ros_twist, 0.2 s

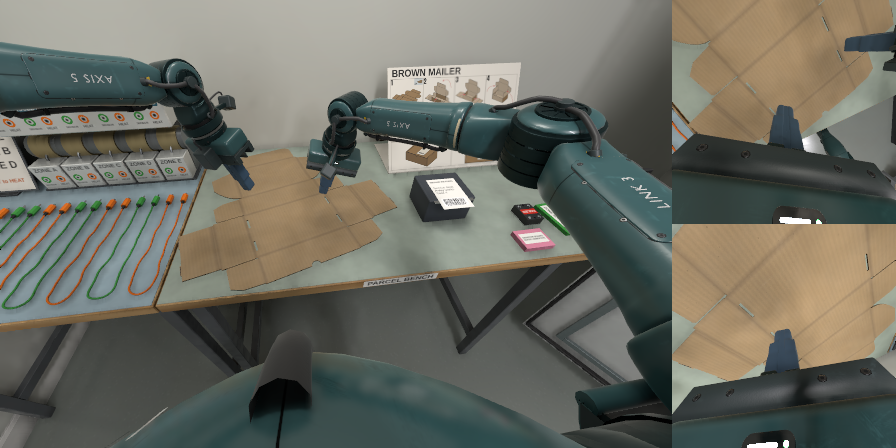R 616 -57 940, 20 23 -95, 10 96 25, 0. L 575 110 1002, 6 -27 -96, -55 -81 19, 0. Base. Head -8 46. Camera 109 -12 1332, 69 -10 -72, -15 -99 0

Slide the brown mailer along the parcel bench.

right_twist: {linear: {x: 0.048, y: 0.021, z: -0.092}, angular: {x: 0.00, y: 0.00, z: 0.00}}
right_gripper: {position: 0.000}
left_twist: {linear: {x: 0.052, y: 0.017, z: -0.242}, angular: {x: -0.02, y: 0.48, z: 1.17}}
left_gripper: {position: 0.000}
cmd_vel: {linear: {x: 0.000, y: 0.000}, angular: {z: 0.00}}
head: {pan: 0.00, tilt: 0.00}
